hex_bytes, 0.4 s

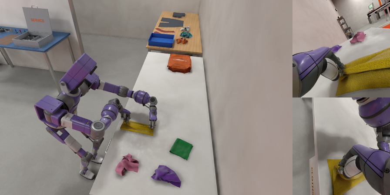R -162 1123 982, -3 95 -32, 82 21 53, 0, tips 14 46 122, 21 55 126, 4 54 125, -13 47 122. L 57 1125 917, -7 92 -40, -7 39 92, 0, tips 13 -47 121, 22 -54 126, 3 -54 126, -12 -47 122. Base. Camera 1956, 1 66 75, 100 -2 0

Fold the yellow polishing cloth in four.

81B81C82F800800800FFF8008008007FB7F27F48008008008008008007F582082A800800800FFF800800800800800800800800800800800800800800800
